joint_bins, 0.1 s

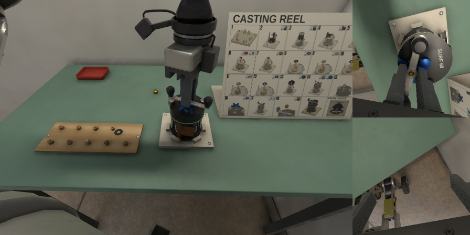R joints 130 64 -103 95 -71 112 -148, 400 -357 1075, 0 0 -100, 0 -100 0, 110. L joints 121 34 -101 111 116 -88 -22, 372 103 997, 0 0 -100, 99 -10 0, 16. Torso joints 327. Base. Head 22 45. Camera 115 30 1202, 65 26 -71, 37 -93 0

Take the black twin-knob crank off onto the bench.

128 128 128 128 128 128 128 255 130 128 131 125 131 124 126 0 128 128 128 128 128 128
